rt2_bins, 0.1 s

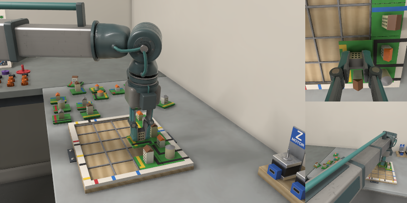R 723 -257 65, 0 12 -99, 100 1 0, 18. Base. Camera 522 -851 404, 34 86 -38, 93 -35 2

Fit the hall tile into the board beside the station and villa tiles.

0 128 128 128 128 128 128 255 128 128 128
